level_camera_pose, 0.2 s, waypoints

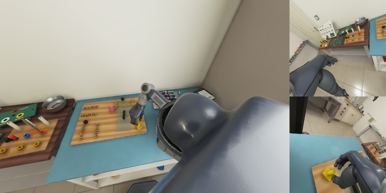R -43 610 390, 0 100 0, -65 0 -76, 23, tips 15 28 124, 24 66 126, 6 66 125, -10 40 66, -21 39 60. L -497 319 -193, 0 100 0, 79 0 -62, 96, tips 15 12 123, 21 -106 124, 4 -106 125, -13 -107 122, -28 -104 102. Base. Head -52 44. Camera 693, 0 70 72, 100 0 0
R489653347500600500435500424023t500500500i500500500m500500500r500500500l500500500 L376580202500600500579500438096t500500500i500500500m500500500r500500500l500500500 B500500500 E500500

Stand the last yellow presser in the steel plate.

R489653348500600500435500424023l501500499
